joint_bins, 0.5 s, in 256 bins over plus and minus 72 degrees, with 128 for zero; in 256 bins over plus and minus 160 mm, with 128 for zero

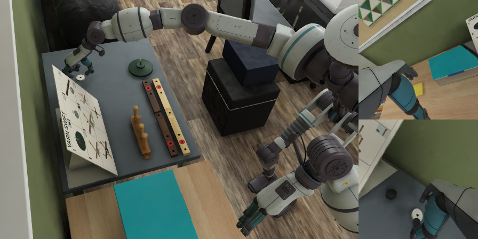R joints -48 126 45 32 137 -40 -20, 874 -828 27, -1 -1 -100, 97 -26 -1, 32, tips 24 22 137, 24 94 138, 9 54 93. L joints 110 41 -37 105 57 -110 41, 765 235 345, 0 0 -100, -100 0 0, 119, tips 22 14 152, 30 -130 154, 6 -130 154. Torso joints 333. Base. Camera 1218 364 1210, -40 -47 -78, -82 57 8

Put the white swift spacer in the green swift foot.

127 128 129 127 129 128 127 68 128 128 128 128 128 128 128 128 128 128 128 128 128 128 128 128 255 128 128 128 128 128 128 128 128 128 128 128 128 128
